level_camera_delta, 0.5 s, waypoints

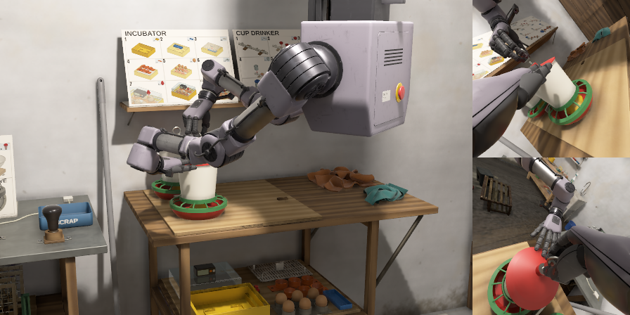R -126 368 1989, -1 100 -1, -61 -1 -79, 12, tips 15 35 124, 22 60 125, 5 63 125, -12 43 56, -28 40 50. L -193 498 1868, 13 89 45, -45 45 -77, 33, tips 55 -104 74, 31 -147 92, 5 -158 96, -20 -145 97, -44 -122 85. Base. Camera 641, 0 21 98, 100 0 0

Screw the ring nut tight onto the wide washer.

R501512498500500500489t502520492i499491497m500487494r500499500l500500500 L501518494492499502484t500500500i498514515m500528525r500504504 B500500500
